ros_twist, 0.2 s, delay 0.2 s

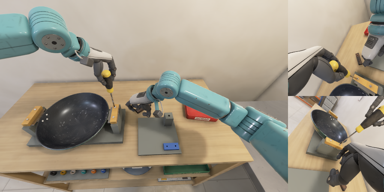R 459 3 143, 0 0 -100, 48 88 0, 23, tips 16 21 106, 17 73 108, 6 44 74. L 515 118 298, 0 0 -100, -86 50 0, 23, tips 16 -26 124, 23 -64 126, 6 -63 125. Base. Head -3 46. Camera 144 -4 578, 70 -4 -72, -5 -100 0

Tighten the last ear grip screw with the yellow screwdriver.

right_twist: {linear: {x: 0.000, y: 0.000, z: 0.000}, angular: {x: 0.00, y: 0.00, z: 0.00}}
right_gripper: {position: 0.023}
right_thumb: {thumb_x: 0.000, thumb_y: 0.000, thumb_z: 0.000}
right_index: {index_x: 0.000, index_y: 0.000, index_z: 0.000}
right_middle: {middle_x: 0.000, middle_y: 0.000, middle_z: 0.000}
left_twist: {linear: {x: 0.001, y: 0.009, z: 0.002}, angular: {x: -0.01, y: 0.01, z: 2.14}}
left_gripper: {position: 0.008}
left_thumb: {thumb_x: 0.000, thumb_y: -0.005, thumb_z: -0.005}
left_index: {index_x: 0.000, index_y: 0.000, index_z: 0.000}
left_middle: {middle_x: 0.000, middle_y: 0.000, middle_z: 0.000}
cmd_vel: {linear: {x: 0.000, y: 0.000}, angular: {z: 0.00}}
head: {pan: 0.00, tilt: 0.00}
